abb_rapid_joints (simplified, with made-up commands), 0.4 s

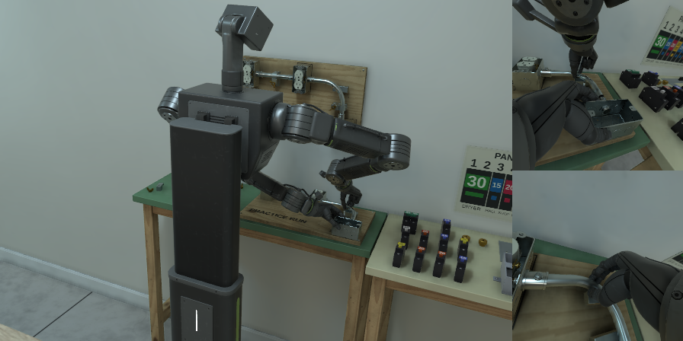R joints 63 60 -104 110 17 -65 114, 475 -289 927, 7 7 -100, 85 -53 2, 9, tips 13 29 103, 22 50 106, 9 51 105, -9 36 47, -18 36 43. L joints 41 -13 -109 79 -19 -58 151, 306 -308 938, 2 -79 -61, -100 -2 0, 44, tips 10 -10 104, 19 -66 105, 3 -67 106, -10 -68 103, -24 -65 92. Torso joints 883. Base. Camera -1196 -639 1717, 85 38 -36, 41 -91 3
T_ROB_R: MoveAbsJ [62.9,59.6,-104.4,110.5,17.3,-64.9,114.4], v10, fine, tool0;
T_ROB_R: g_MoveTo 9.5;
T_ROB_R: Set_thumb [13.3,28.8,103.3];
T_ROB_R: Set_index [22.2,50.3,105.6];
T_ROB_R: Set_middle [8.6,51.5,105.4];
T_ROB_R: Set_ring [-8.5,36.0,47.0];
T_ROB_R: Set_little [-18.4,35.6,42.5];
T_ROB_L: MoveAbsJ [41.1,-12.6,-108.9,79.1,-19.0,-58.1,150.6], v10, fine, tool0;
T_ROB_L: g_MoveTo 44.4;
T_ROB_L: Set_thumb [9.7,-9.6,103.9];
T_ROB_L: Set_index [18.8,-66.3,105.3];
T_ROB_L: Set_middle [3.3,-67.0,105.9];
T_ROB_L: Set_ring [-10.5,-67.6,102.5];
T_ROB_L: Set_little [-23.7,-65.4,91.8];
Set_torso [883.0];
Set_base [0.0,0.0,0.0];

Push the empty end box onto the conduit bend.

T_ROB_R: MoveAbsJ [62.7,59.7,-104.5,110.9,17.0,-65.0,114.7], v10, fine, tool0;
T_ROB_R: g_MoveTo 0.0;
T_ROB_R: Set_thumb [17.4,57.8,88.0];
T_ROB_R: Set_index [16.9,32.6,97.9];
T_ROB_R: Set_middle [4.1,34.1,96.9];
T_ROB_R: Set_ring [-8.7,35.9,46.8];
T_ROB_R: Set_little [-18.0,35.1,42.9];
T_ROB_L: MoveAbsJ [41.1,-13.2,-106.9,77.1,-17.8,-58.2,149.9], v40, fine, tool0;
T_ROB_L: g_MoveTo 29.7;
T_ROB_L: Set_thumb [14.9,-55.0,86.5];
T_ROB_L: Set_index [18.0,-48.2,101.4];
T_ROB_L: Set_middle [3.3,-51.9,102.2];
T_ROB_L: Set_ring [-10.6,-59.7,101.4];
T_ROB_L: Set_little [-21.7,-61.8,91.8];
Set_base [0.0,0.2,0.0];
